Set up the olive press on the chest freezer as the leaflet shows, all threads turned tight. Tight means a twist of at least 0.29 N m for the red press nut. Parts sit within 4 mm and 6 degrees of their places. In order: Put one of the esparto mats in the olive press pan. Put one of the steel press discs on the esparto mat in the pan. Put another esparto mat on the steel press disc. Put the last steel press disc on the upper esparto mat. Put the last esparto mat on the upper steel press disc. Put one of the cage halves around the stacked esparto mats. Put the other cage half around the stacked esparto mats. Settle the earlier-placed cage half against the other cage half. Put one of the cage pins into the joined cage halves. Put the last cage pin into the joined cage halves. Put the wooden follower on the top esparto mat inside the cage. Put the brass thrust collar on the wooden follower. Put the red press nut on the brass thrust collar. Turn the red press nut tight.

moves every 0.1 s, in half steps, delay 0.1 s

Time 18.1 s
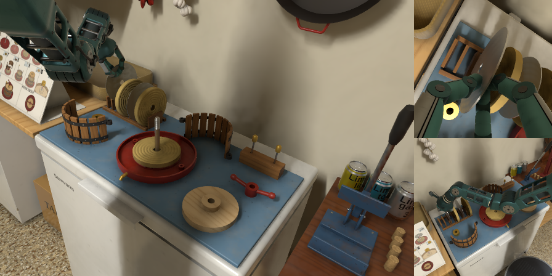C533 R430604516528587539581500441000t500491653i505503652m495503651e432562418

R460394447499500498500
R465398444498498494500
R492422433499494475500
R520452424496488455500
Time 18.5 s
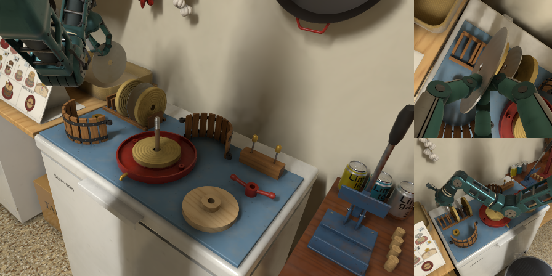C533 R423582506529587540581499442000t500491653i505503652m495503651e428564415

R540482422495484443500
R551500423493482439500
R558516423491480438500
R560522424489480438500
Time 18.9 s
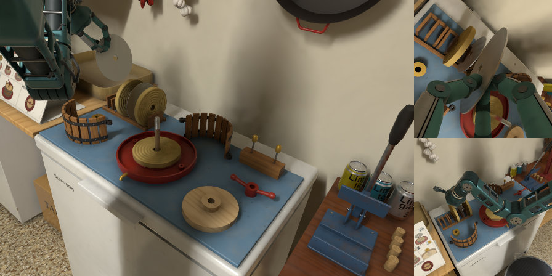C533 R431576489555572542581467451000t500491653i505503652m495503651e424571407

R559528423489482438500
R561532422489482438500
R561536420487482439500
R560540418485482440500
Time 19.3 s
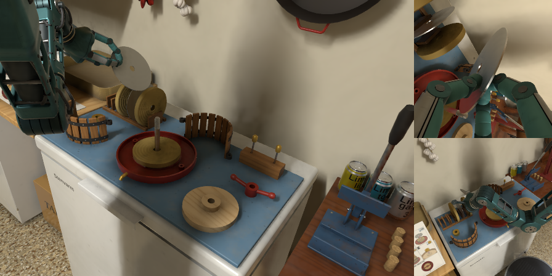C533 R445581473575546548564431466000t500491653i505503652m495503651e427582388

R557544415483482440500
R555550414481480441500
R551558408481478445500
R545562408480478450500
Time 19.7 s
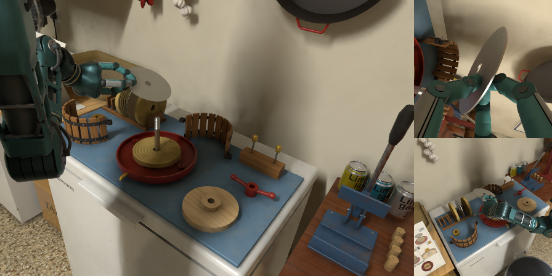C533 R458590455581516556530406483000t500491653i505503652m495503651e434589361

R534554422481482460500
R522542443485486471500
R509524470491492484500
R503510491
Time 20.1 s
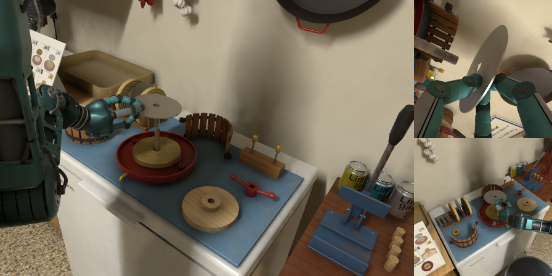C533 R465601439575501566502400499000t500491653i505503652m495503651e441587338

R501500502502502499500
hold
hold
R499500498
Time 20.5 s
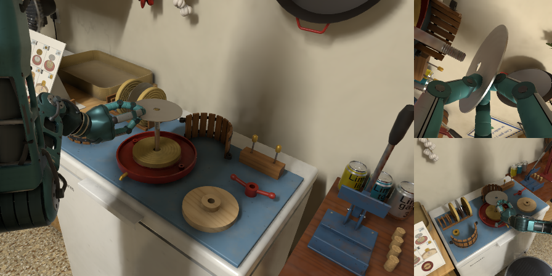C533 R466602438575500567500400500000t500491653i505503651m495503651e441586336

hold
R499506498
R497520499
R497530499
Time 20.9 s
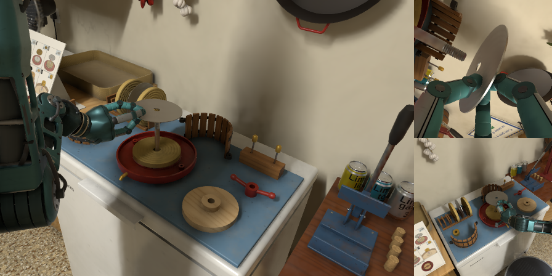C533 R466603438575500566500400500000t500491653i505503651m495503651e441586336

R499530498
R501532497499500503500
R502540499494500506500
R500546500492500509500
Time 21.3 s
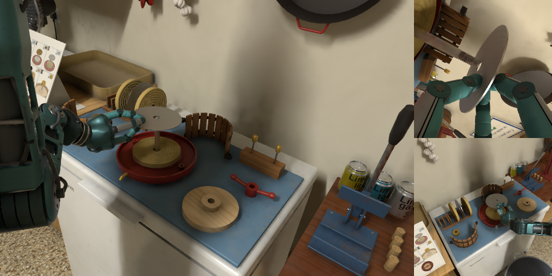C533 R466610437575500566500400500000t500491653i505503651m495503651e442586336

R499552498489500512500t500535474
R500548500489500512500
R500548500489500512500
R500540500492500509500t500519489i480489485m520489485
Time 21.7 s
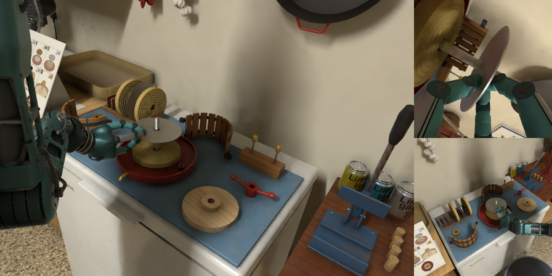C533 R466620438574511566508401507000t500491653i505503651m495503651e440587338

R499522498495500506500t500499500i499500500m501500500
R499508498497500503500i501500500m499500500
Rt500499500i501501500m499501500
R499496498t500500499i501501499m499501499
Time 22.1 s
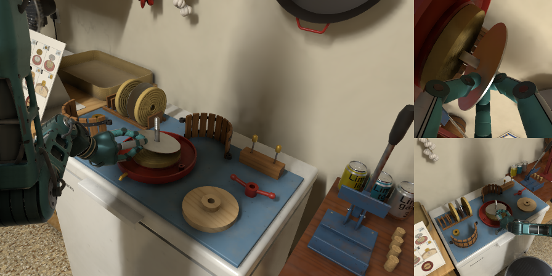C533 R466627438574517565513401511002t500487654i507504653m493504652e439587339

Rt500499499i501501499m499501499
R500498500t500494498i507504500m493504500
Rt500494498m493504501
Rt500496497i506504500m494504501
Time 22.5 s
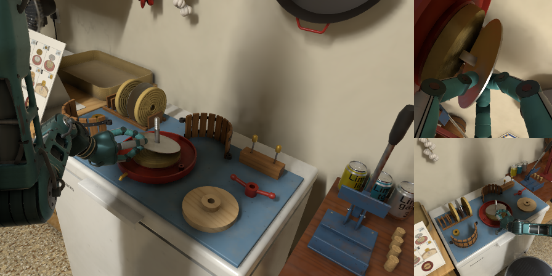C533 R466626438574517565513401512009t500483654i509505652m491505651e439587338

Ri504502501
Rt500502498
Rt500503499m499501500
R494502495495500506500t500504499
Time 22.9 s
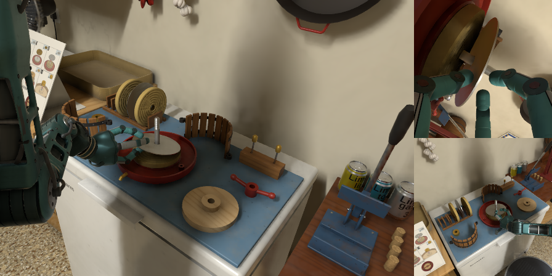C533 R466626438574517565513401512022t500478652i516509653m485509652e439587339

R485510486486500517500t500505500
R477516480480500523500t500505500
R474516477479498526500
R474500477481498521500t500504499
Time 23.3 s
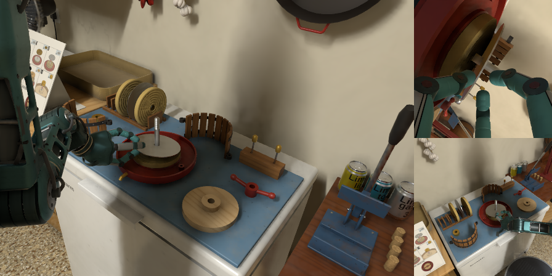C533 R462629435570533563525406522020t500481652i516509653m484509652e439587338

R474470479488500514500
R473446488497502509500t500494500i505503499m495503500
R470432499505506509500t500487501i510506500m490506501
R470440531513514515500t500486501i511506500m489506500
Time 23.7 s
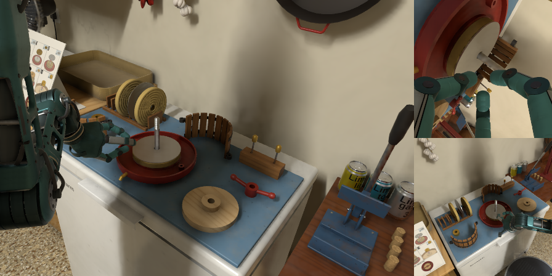C533 R456622431566544560535410528024t500480652i518510652m482510652e440587337

R470464572523522526500
R472482599530528535500
R474490605530528537500
R473490601531526538500
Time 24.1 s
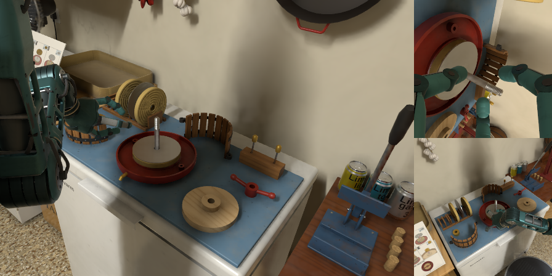C533 R450614446567548557556417505046t500469652i527516653m473516652e437589350

R474490596530524541500
R473490593528524542500
R472492591528524542500
R472496591526524544500
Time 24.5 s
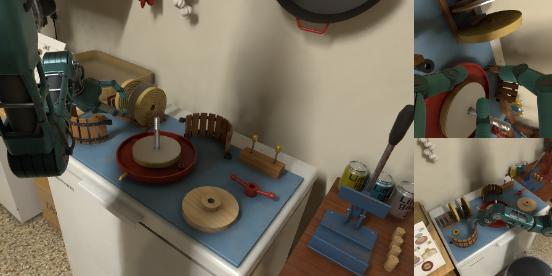C533 R444613467562556555576439476046t500469652i527516653m473516652e433588367

R476498589525524545500
R477498587523522545500
R480498582523522545500
R484498576522522543500
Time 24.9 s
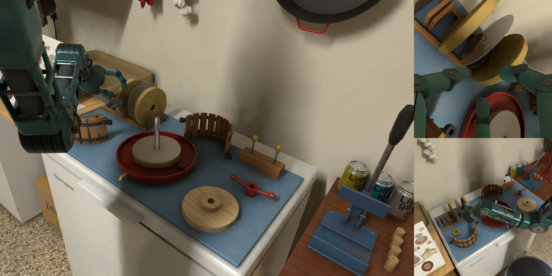C533 R438612487552565555584473453046t500469652i527516653m473516652e432585381

R486500567519520540500
R490502547513512527500
R496502522508504512500
hold
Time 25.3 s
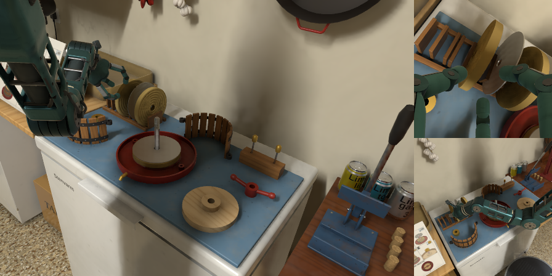C533 R435612499542571557581499441046t500469652i527516653m473516652e432581391

hold
R501498497500500500500
hold
hold
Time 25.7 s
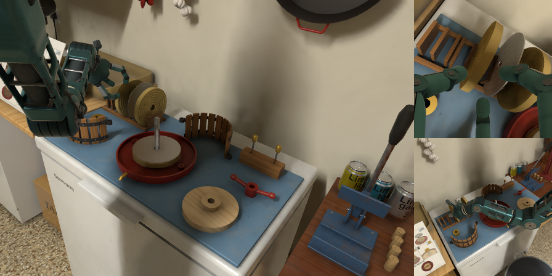C533 R435612499542570557581500441046t500469652i527516653m473516652e432581391

R506514511
R512526519
R517528520
R516524518t500503500i497498500m502499500
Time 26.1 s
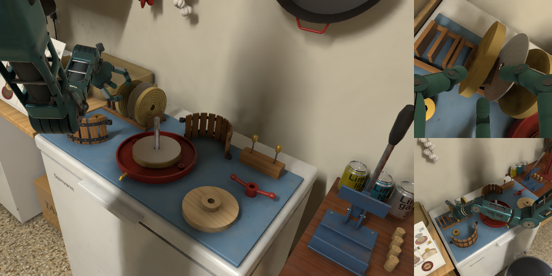C533 R437616502542570557581500441046t500469652i527516653m473516652e432580392

R514522517498500501500t500505500i495497500m504498500
R511518515t500505500
R507512508t500505500i495497500m504498500
Rt500505500i495497500m504498500
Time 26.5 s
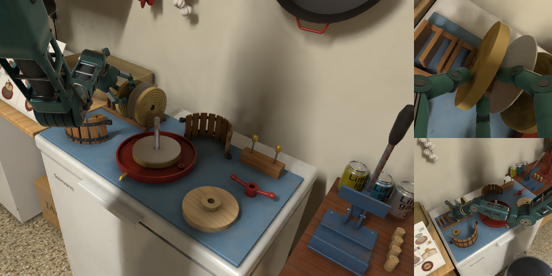C533 R439621505542571557581500441037t500474652i523513653m476514652e433579396

Rt500505500i495497500m504498500
Rt500505500i495497500m504498500
Rt500501500i495497500m504498500
Ri495497499m504498500
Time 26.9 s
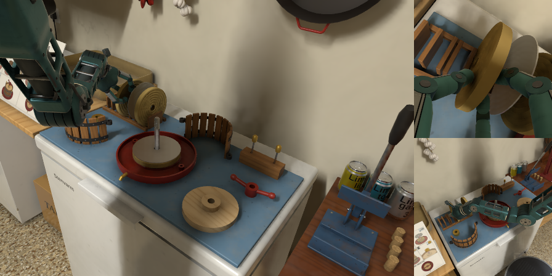C533 R440621505542571557581500441027t500478653i518510653m480511652e433579396

Ri494497499m504498500
Ri499499499m504498500
Rt500501499m504498500
Rm504497500
Rm505497500
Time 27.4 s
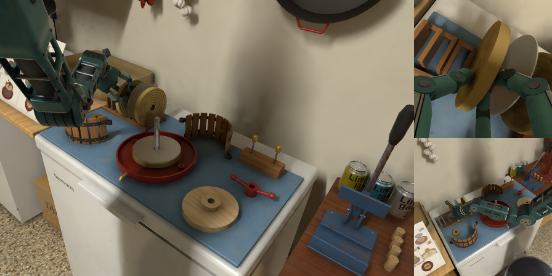C533 R440621505542571557581500441023t500476653i515509653m485509653e433579396

Rm505497500
Rm502499499
Rt500515494i484491492m516491490
Rt500527486i471483479m529483477
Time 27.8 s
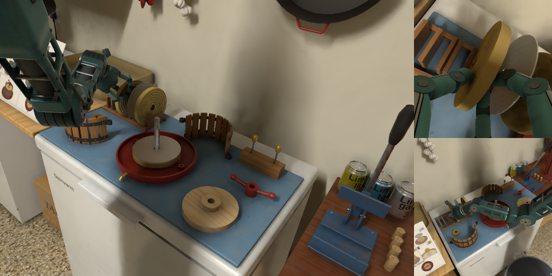C533 R440621505542571557581500441021t500476653i515509652m487507653e433579396

Rt500535479i465480469m536479466
R500494500t500537477i473484475m530482472
R500472500t500536479i473484474m530483471
R498446501
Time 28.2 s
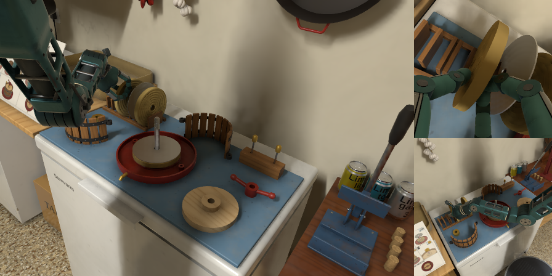C533 R440620505542571556581500441009t500475653i506504648m494503649e433579396

R496430495
R492422488
R481414474
R471406461
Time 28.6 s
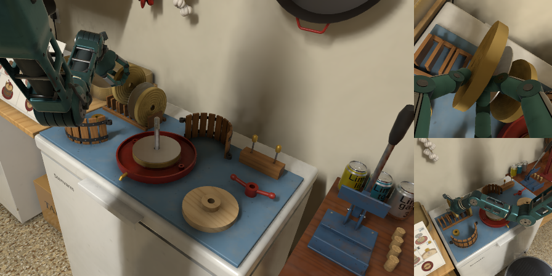C533 R438604504542571557581500441009t500475653i506503648m494503649e433579396

R464402453
R467404448499500496500
R483422438496496480500
R501448430490494463500
